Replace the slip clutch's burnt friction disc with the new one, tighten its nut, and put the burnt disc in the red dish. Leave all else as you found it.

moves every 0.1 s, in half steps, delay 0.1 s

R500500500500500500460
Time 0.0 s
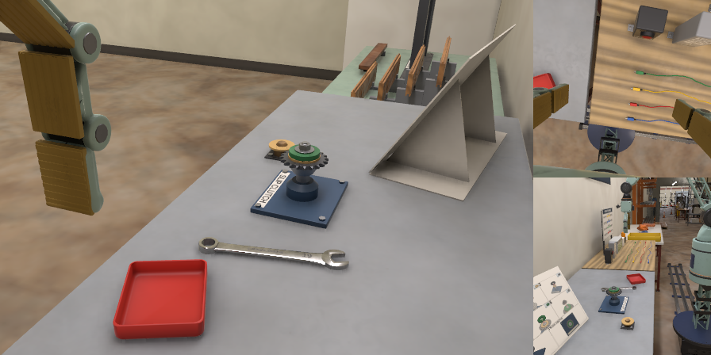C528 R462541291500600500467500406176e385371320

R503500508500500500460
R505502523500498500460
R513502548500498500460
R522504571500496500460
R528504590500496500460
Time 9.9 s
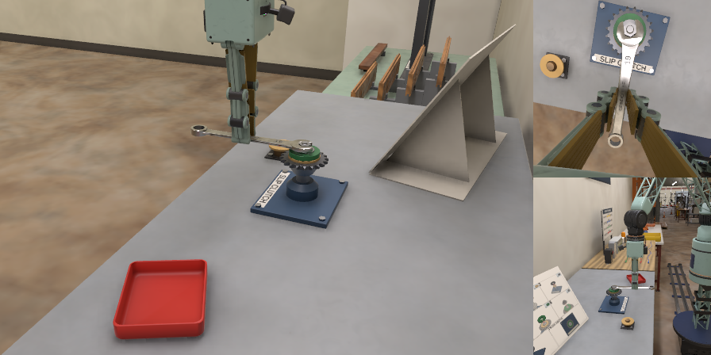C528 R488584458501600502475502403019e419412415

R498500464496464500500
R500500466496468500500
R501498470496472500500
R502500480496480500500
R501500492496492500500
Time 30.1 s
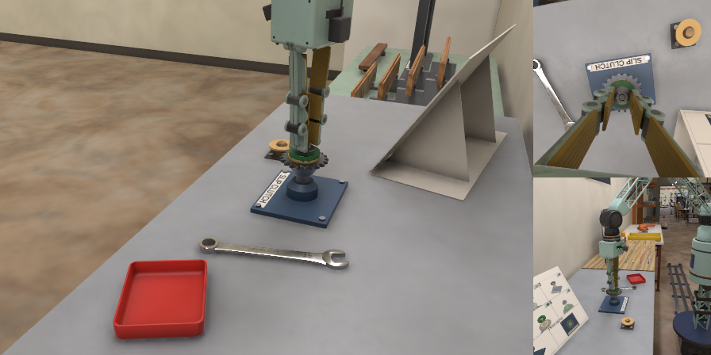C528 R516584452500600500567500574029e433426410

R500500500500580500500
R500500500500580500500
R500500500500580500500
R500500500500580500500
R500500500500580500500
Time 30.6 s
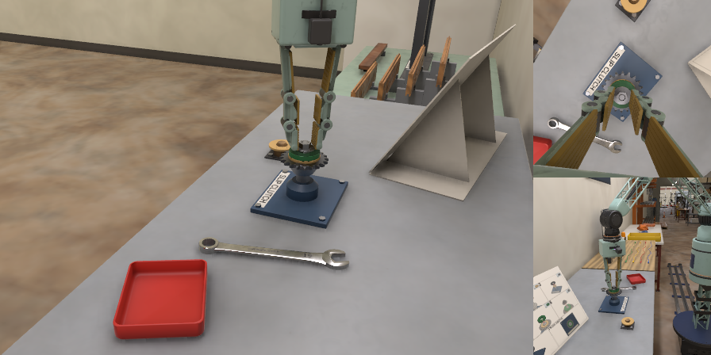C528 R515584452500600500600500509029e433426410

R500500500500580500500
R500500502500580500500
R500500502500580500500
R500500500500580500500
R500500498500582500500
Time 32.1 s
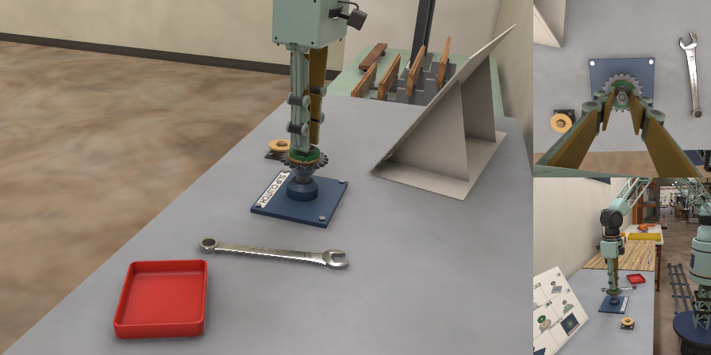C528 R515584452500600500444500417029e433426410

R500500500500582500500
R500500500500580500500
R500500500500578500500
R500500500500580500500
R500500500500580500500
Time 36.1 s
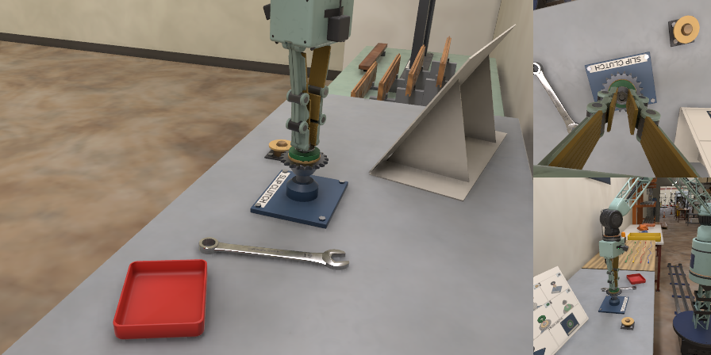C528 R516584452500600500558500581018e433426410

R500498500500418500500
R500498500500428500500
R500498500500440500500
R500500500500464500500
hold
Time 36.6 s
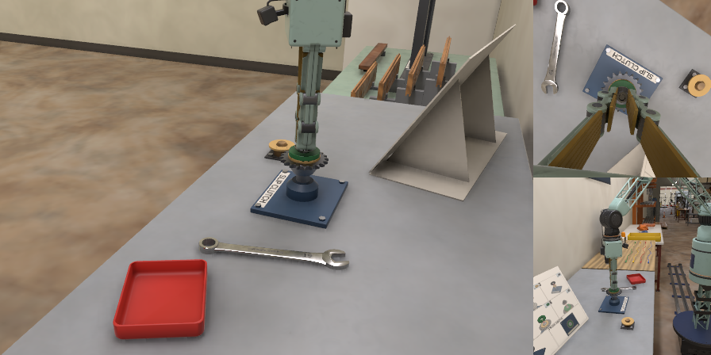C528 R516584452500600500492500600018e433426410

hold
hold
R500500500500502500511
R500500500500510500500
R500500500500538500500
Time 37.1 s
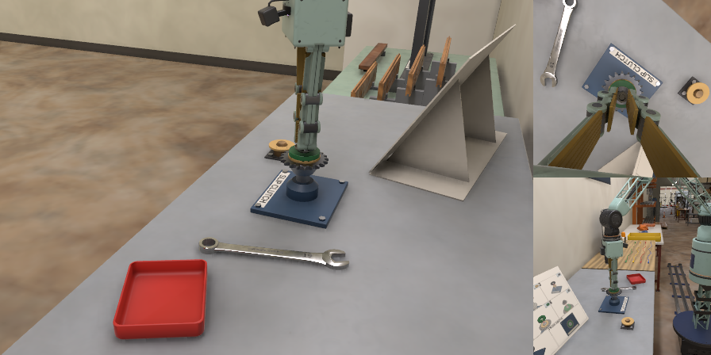C528 R516584452500600500488500599022e433426410

R500500500500568500500
R500500500500582500500
R500500500500584500500
R500500500500582500500
R500500500500582500500
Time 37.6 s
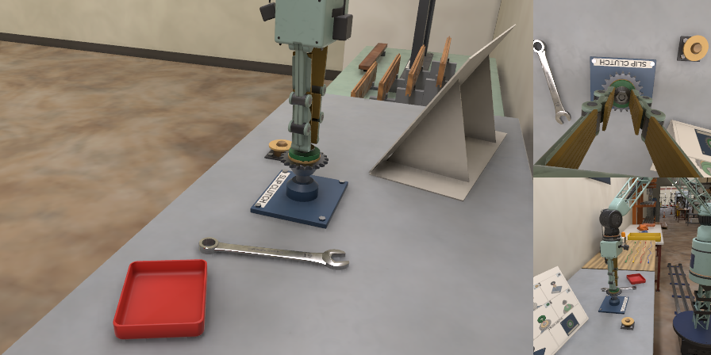C528 R516584452500600500550500587029e433426410

R500500500500584500500
R500500500500584500500
R500500500500582500500
R500500500500582500500
R500500500500584500500
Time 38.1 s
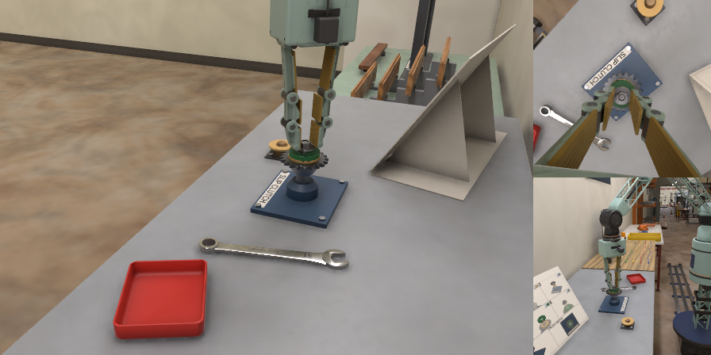C528 R516584452500600500598500519029e433426410

R500498500500584500500
R500498500500584500500
R500500500500582500500
R500502500500582500500
R500500500500584500500
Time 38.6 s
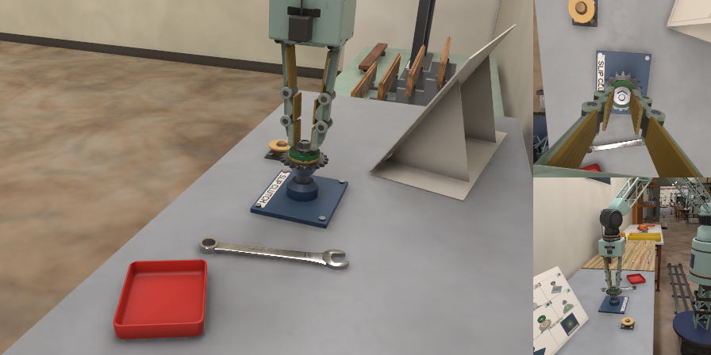C528 R516584452500600500587500451029e433426410

R500500500500584500500
R500500500500584500500
R500500500500582500500
R500500500500582500500
R500500500500584500500
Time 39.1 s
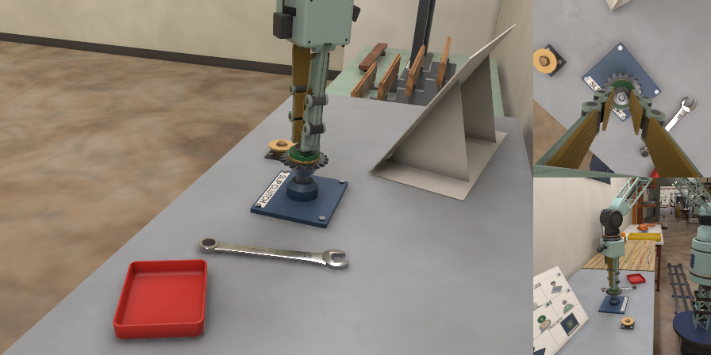C528 R516584452500600500520500402029e433426410

R500500500500584500500
R500500500500582500500
R500500500500582500500
R500500500500582500500
R500500500500576500500
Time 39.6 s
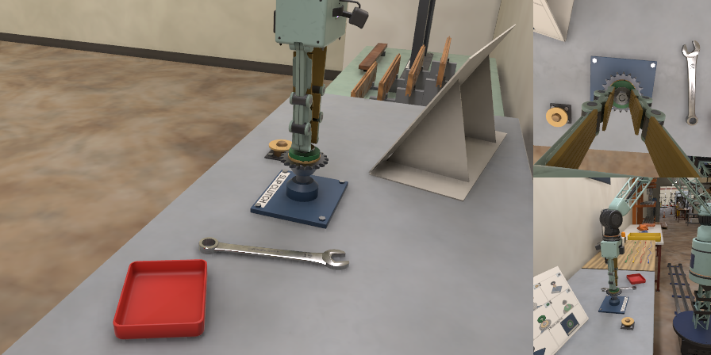C528 R516584452500600500453500412029e433426410

R500500500502566500480
R500500500500544500500
R498500500500518500500
R500500502500478500500
R500500500500440500500
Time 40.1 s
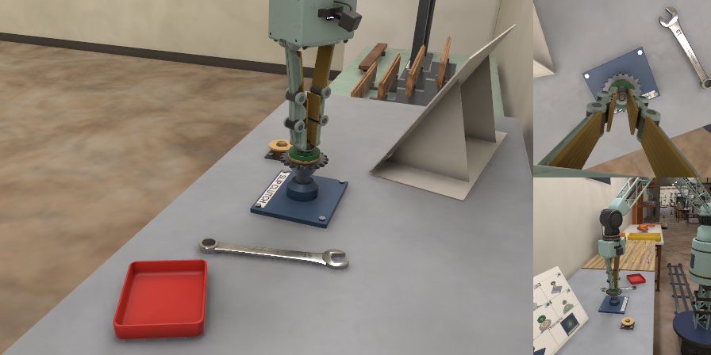C528 R515584452500600500425500433018e433426410

R500500500500420500500
R500500500500416500500
R500500500500418500500
R500500500500418500500
R500500500500418500500
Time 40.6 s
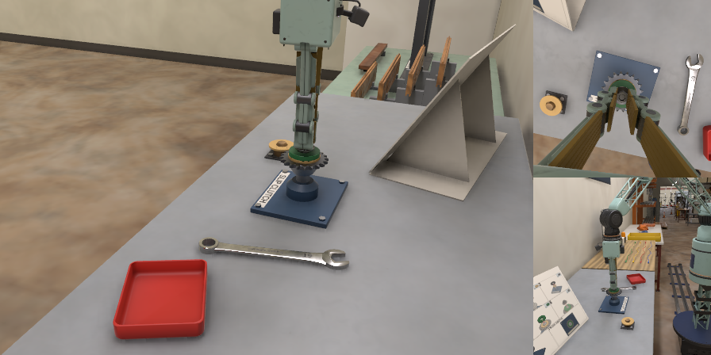C528 R515584452500600500484500401018e433426410

R500500500500418500500
R500500500500418500500
R500500500500418500500
R500500500500418500500
R500500500500420500500
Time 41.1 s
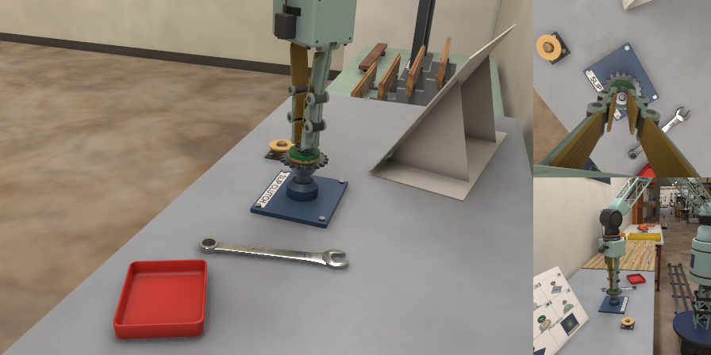C528 R515584452500600500557500418018e433426410

R500500500500418500500
R500500500500418500500
R500500500500418500500
R500500500500418500500
R500500500500418500500
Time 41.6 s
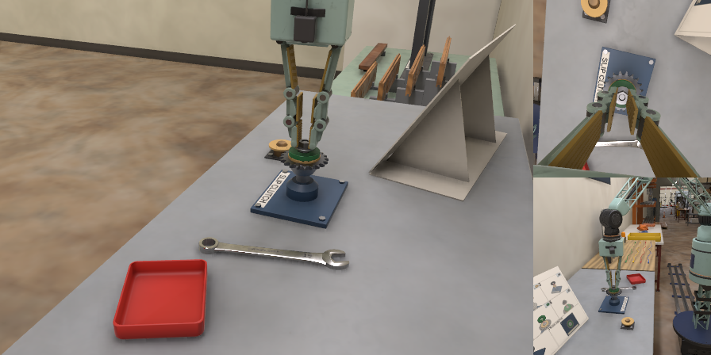C528 R515584452500600500598500480018e433426410

R500500500500418500500
R500500500500420500500
R500500500500418500500
R500500500500418500500
R500500500500418500500
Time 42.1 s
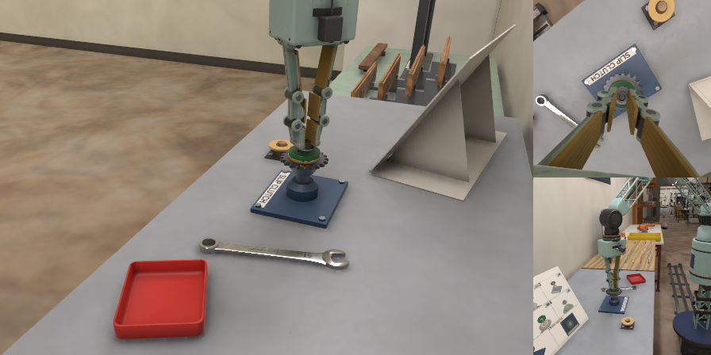C528 R515584452500600500584500554018e433426410

R500500500500426500500
R500500500500438500500
R500498500500462500500
R500494500500486500500
hold
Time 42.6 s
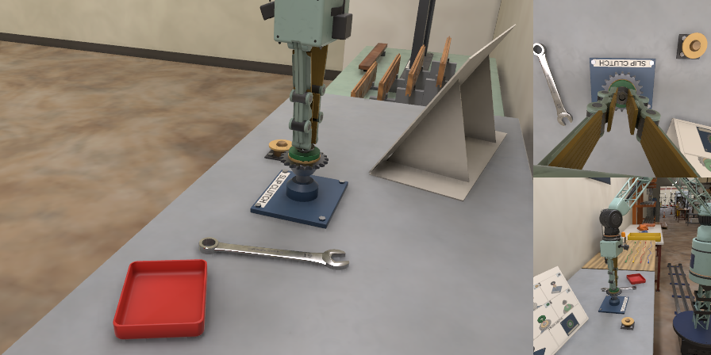C528 R515583452500600500546500589018e433426410

hold
R500500500500500500500
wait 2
R500490500
R500476500500502500500
R497460494500512500500
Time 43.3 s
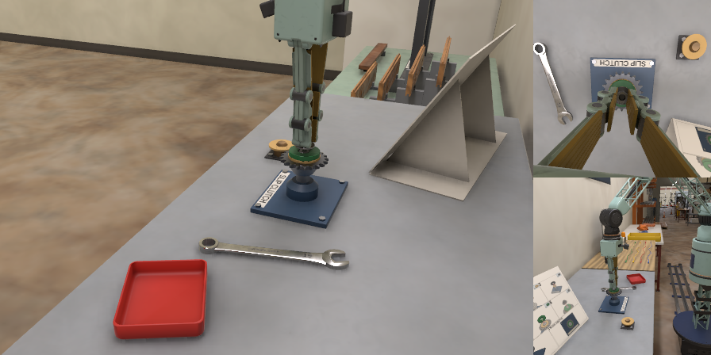C528 R515582452500600500546500589018e432425410

R492454485500524500500
R485468470500542500500
R481488459500560502500
R479516453500570502500
R478530451500574502500
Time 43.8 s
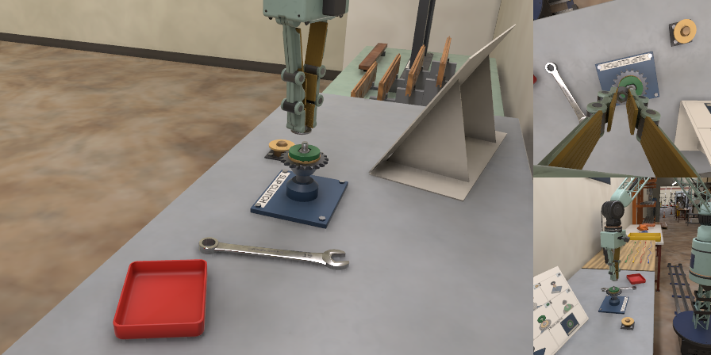C528 R513574446501600500570499571018e428417406

R476536451500574502500
R476540451500576502500
R476546451498576500500
R476554451498574500500
R475570453498570502500
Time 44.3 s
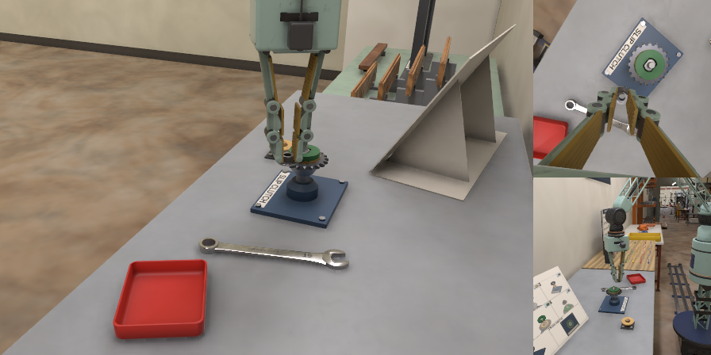C528 R506584433500600501600500509018e430416400

R479584457500564502500
R485588470500546500500
R492580483500526498500
R497558494498510498500
R498538498
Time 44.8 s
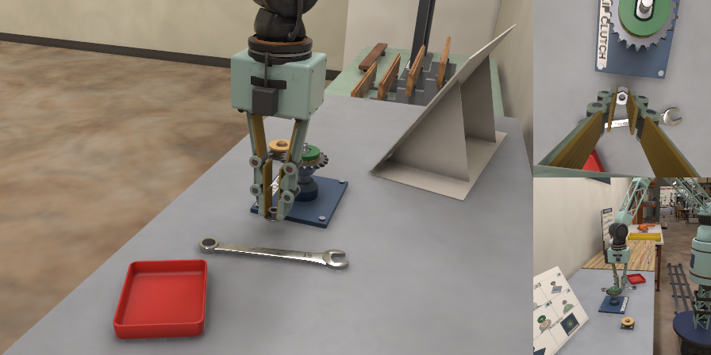C528 R502605424500600501592501461018e437425398

R498516500
hold
hold
R500502500500500500512
hold
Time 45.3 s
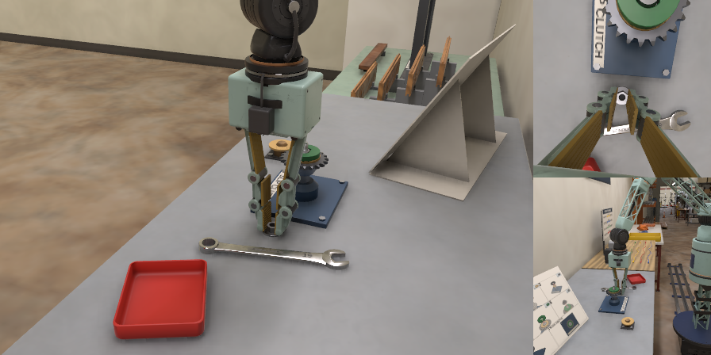C528 R502610423500600500592500460018e439428399

hold
hold
hold
hold
R500486500
R500470500
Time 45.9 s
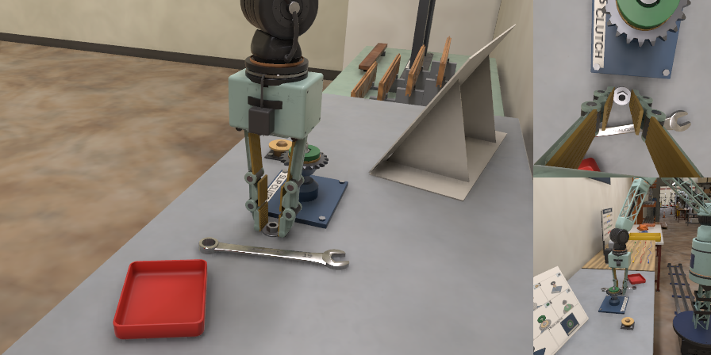C528 R502610423500600500592500460030e439427399

R502444500500504500500
R504424504500510502540
R508408515500524502540
R513406526500542500540
R516416536500558502540
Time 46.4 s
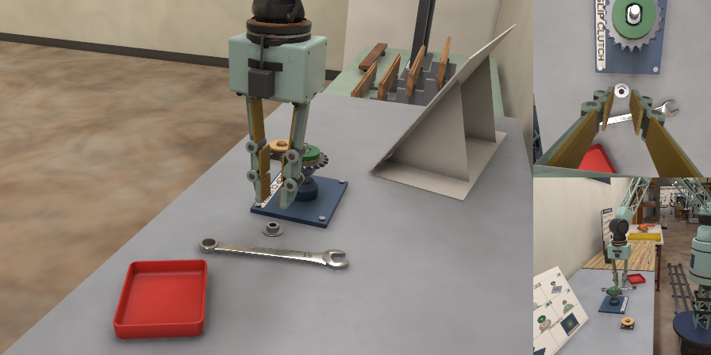C528 R502594425501600500588500452030e433418397

R519428543500570502540
R523444547500574502540
R523456547500574502540
R523464545500576500540
R523472545502574500528
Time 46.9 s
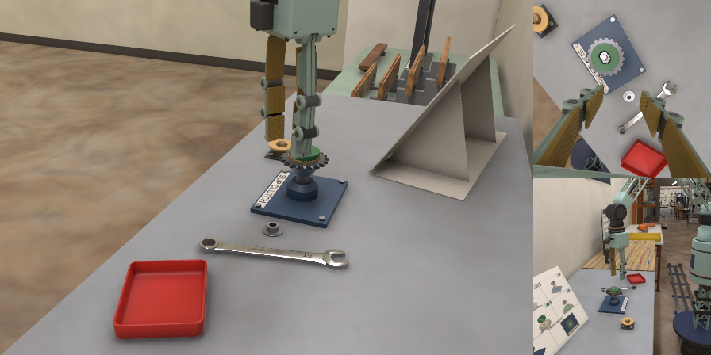C528 R507576435500600500544500410076e427413400

R523480547502574500500
R523490545500572500500
R521506543500570498500
R518522538502564498500
R515552530502550498500
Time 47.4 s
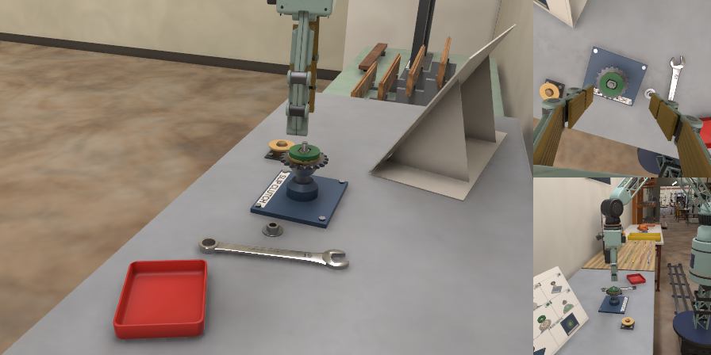C528 R513572447500600499477499403104e428417406

R510574521502534498500
R505574511502516498500
R502560502
R500540500
R498528500500500498472
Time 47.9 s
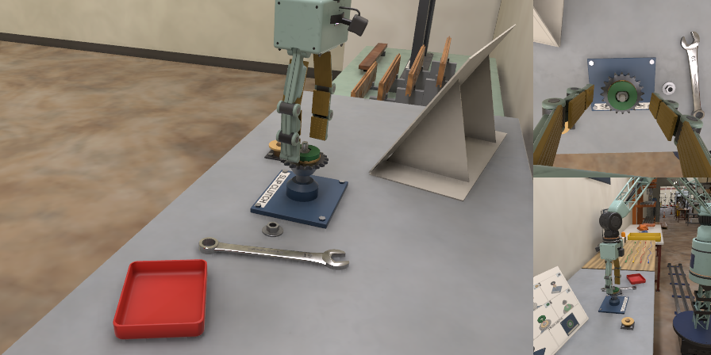C528 R516587452499600500451499413104e434429411

R500514500
hold
hold
hold
hold
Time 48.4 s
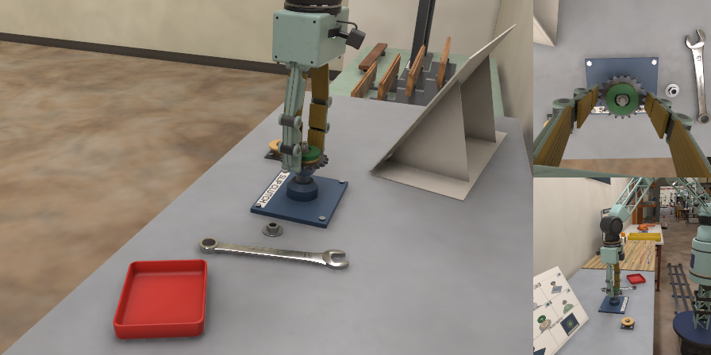C528 R515591452500600500451500413086e435430412

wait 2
R500492498
R500482498
R500470500
R500460502
R500448500
R498438500
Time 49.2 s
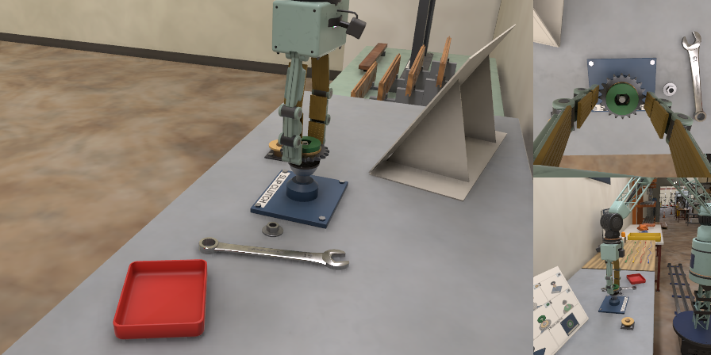C528 R515586452500600500451500413086e433427411

R492432503
R483438508
R473452511
R462472516
R451498520
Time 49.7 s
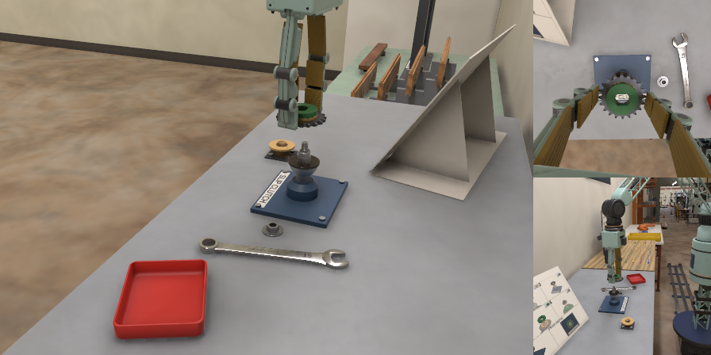C528 R512571453501600500451500413086e427417409

R443516524
R443530522
R445536520
R449542520
R454548519
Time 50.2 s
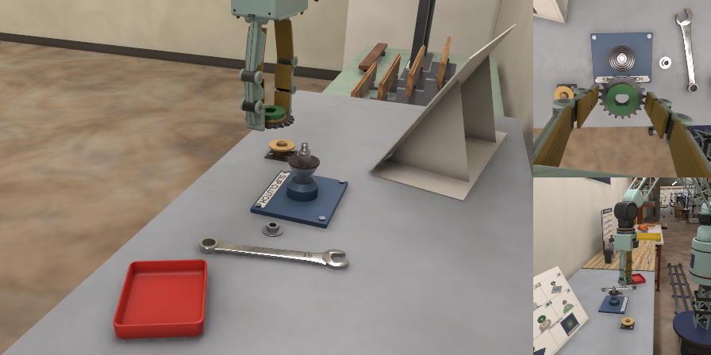C528 R498576459501600500451500413086e421413414

R460554515
R464558514
R471560511
R477564507
R485566506
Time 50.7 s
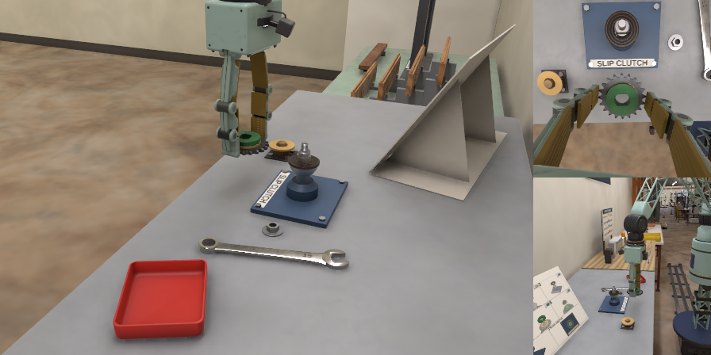C528 R488591463500600499451499413086e421419421

R489566505
R494558503
R498550500
R500534500
R500520500
